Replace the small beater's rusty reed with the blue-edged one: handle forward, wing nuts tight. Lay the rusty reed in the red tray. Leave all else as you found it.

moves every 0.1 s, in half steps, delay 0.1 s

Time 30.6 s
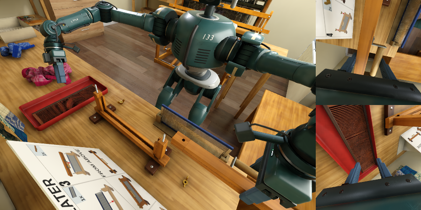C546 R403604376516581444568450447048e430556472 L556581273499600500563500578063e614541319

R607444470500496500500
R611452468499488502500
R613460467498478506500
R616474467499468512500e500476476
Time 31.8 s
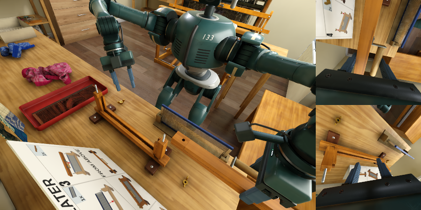C546 R479591357530587462595476521048e433542450 L556581273499600500563500578063e614541319

R619512469496442519500
R614514470496446519500
R607514472496448519500
R592512477497456518500
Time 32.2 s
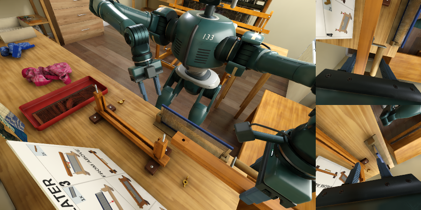C546 R505593350530591473580491559048e441538428 L556581273499600500563500578063e614541319

R574510481498464513500
R552506485499474509500
R533504491498484506500
R517502497498492503500
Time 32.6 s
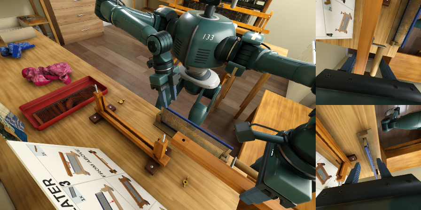C546 R520595347527594479563499577048e452537413 L556581273499600500563500578063e614541319

R506500499
hold
hold
R512502489501500498484
R530504477
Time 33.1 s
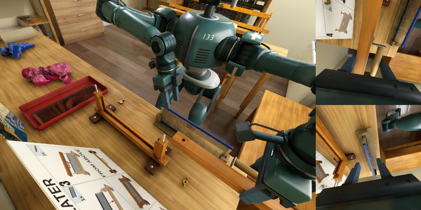C546 R521595347527594479562500579048e453537411 L556581273499600500563500578063e614541319

R552508461e547498457
R566510448500500500491
R571516444
R566524448
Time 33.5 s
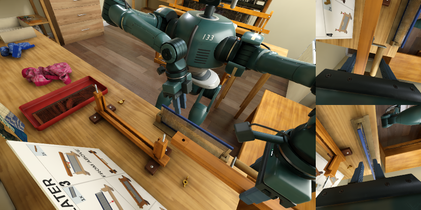C546 R531597339527594480562499579026e463538402 L556581273499600500563500578063e614541319

R549536461497500500500
R533546474
R521544483
R512536489498500499474
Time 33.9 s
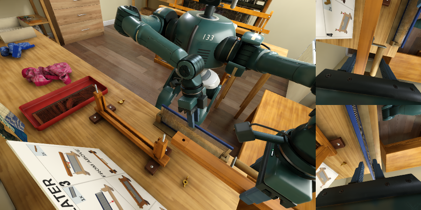C546 R543605330527594480561500579026e474543393 L556581273499600500563500578063e614541319

R505520496
hold
R500500500
hold
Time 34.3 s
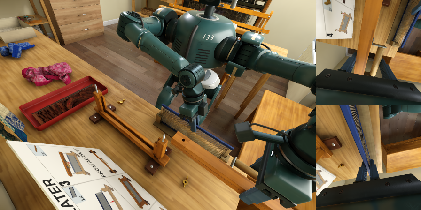C546 R545609329528594479561500579008e476545392 L556581273499600500563500578063e614541319

hold
R500498500
R500486500
R500472500
R500460500
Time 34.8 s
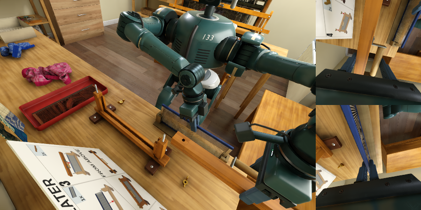C546 R545609329528594479561500579008e476545392 L556581273499600500563500578063e614541319

R500450500
R500446500
R497444500
R483430500
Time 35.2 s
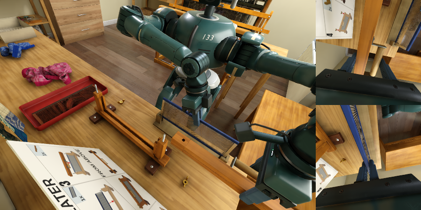C546 R545599329528594479561500579008e476541393 L556581273499600500563500578063e614541319

R467416501502500501500
R450404502
R437402502502500501500
R422410504503500502500
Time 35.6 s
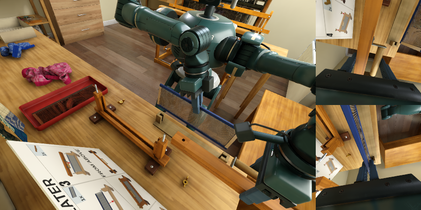C546 R538581329527594480561500579008e474534397 L556581273499600500563500578063e614541319

R409422505502500504500
R397444504
R387464504502502501500e461492531
R378482503503502502500e460500533
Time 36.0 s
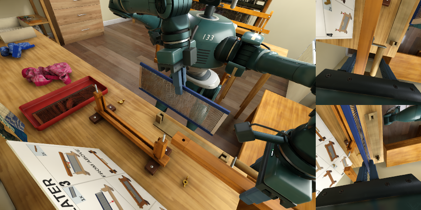C546 R519565329525595481561500579008e467529403 L556581273499600500563500578063e614541319

R377496504502500504500
R382506505502500504500
R389514505
R427534503
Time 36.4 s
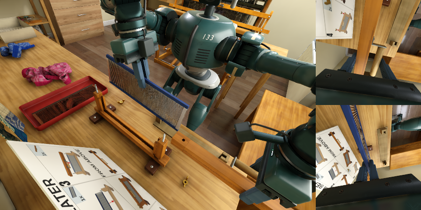C546 R492563330524596482561499579008e459531409 L556581273499600500563500578063e614541319

R467550501502500501500
R492542501
R499522502
hold
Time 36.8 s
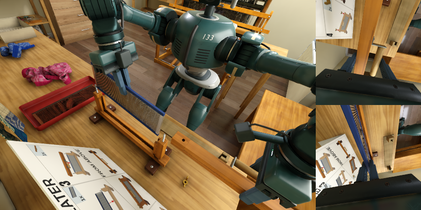C546 R482571330523596483561499579008e454536411 L556582273499600500563500578063e614541319

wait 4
R502498501
hold
hold
hold
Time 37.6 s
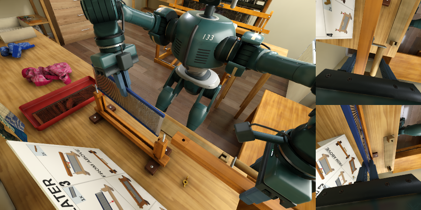C546 R482572330523596483561499579008e454536411 L556581273499600500563500578063e614541319

R500508500500500503500
R500516500
R504522498499500502500
R506524495
R505526496
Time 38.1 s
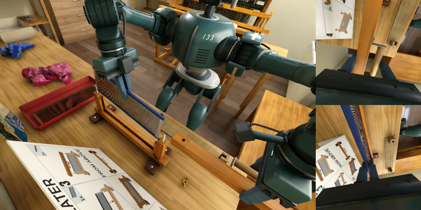C546 R482576330521596483561500579008e453537411 L556581273499600500563500578063e614541319

R500526500498500499500
R494528505496502495500
R491534506495502494500
R492544504495500494500
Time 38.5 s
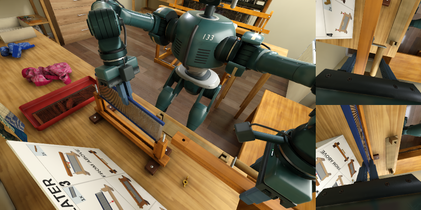C546 R482582330523595482562500579008e451541412 L556581273499600500563500578063e614541319

R495554504
R498558503498500499500e488522506
R499558502e492518504
R500546500
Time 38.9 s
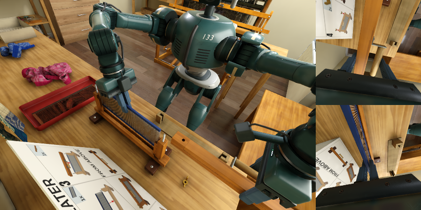C546 R481593331526594479562500579008e447546415 L556581273499600500563500578063e614541319

R500532500
R500518500
R499512502
R499508502
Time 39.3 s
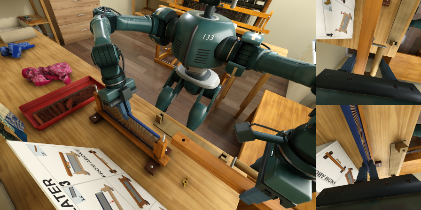C546 R481601330526594479561500579008e446550415 L556581273499600500563500578063e614541319

hold
hold
R500506500502500501514
hold
hold
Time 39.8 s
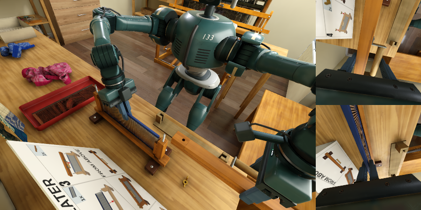C546 R481601331527594478561501579009e446550415 L556581273499600500563500578063e614541319

hold
R502492501
R500482500
R500468500
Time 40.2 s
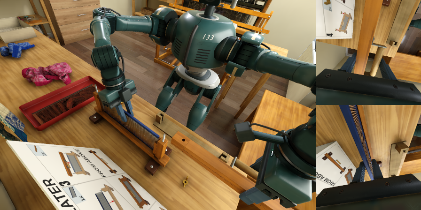C546 R481602331527594479561500579022e446550415 L556581273499600500563500578063e614541319

R500456500
R499456509500494503528
R493462524499484504500
R485474546498472506500 L493498507
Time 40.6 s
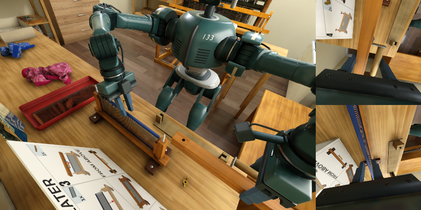C546 R481593331526594479560501580022e447546415 L556581273499600500563500578063e614541319

R479488566499458509500 L477498518
R475500578501448513500 L458498536
R472504583500444514500 L439498552e476486500
R473510581500442514500 L425498565e466482500
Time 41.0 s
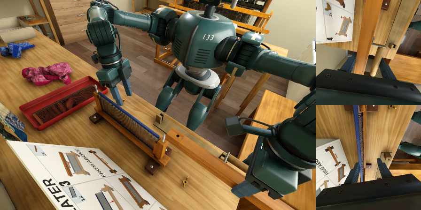C546 R477590344524596486534505594050e441545424 L551581277499600500562500578063e612541319

R473518577500442514500 L417496574e457486499
R475528570500442514500 L413496576e448488500
R477540564500442514500 L412498577e442486503
R480550557501442513500 L410496576e439486506
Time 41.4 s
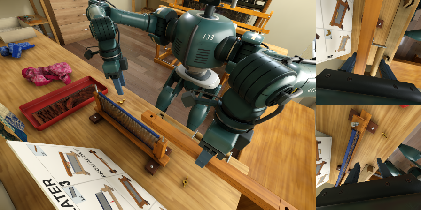C546 R471594361518598494490508599050e436547435 L533581292500600500562500578063e603538319

R482560551500442514500 L410496576502502501500e433486509
R483568545500444514500 L412498577e428488513
R484570537499446512500 L412498577500500503500e423490517
R487564530499452512500 L412498577e421490523
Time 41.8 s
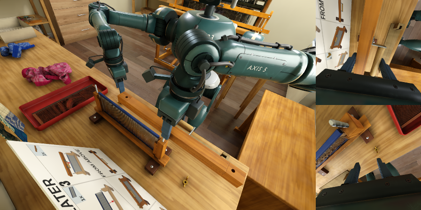C546 R466607372509600499448505585050e432552442 L514581309500600501563500578063e588535321

R490554525499460512500 L412498577e416490529
R493540520500472507500 L413498576502500501500e417494535
R495526514499480504500 L414496574e416498539
R497516508499488502500 L426504563e429502538
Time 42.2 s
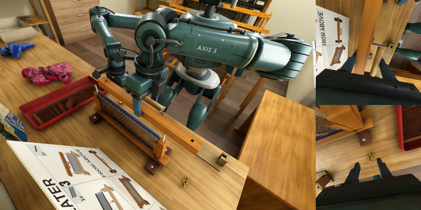C546 R464619378501600500425501566050e431557446 L494580326499600501563500578063e570533327

L448518547e449508528
L470526525e474512513
L489522509
L499514502
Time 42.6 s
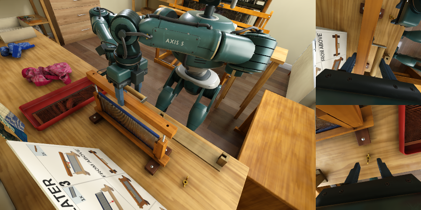C546 R463621379501600499421501561050e431558447 L482584336499600501563500578063e558534333

hold
hold
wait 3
L501498498
hold
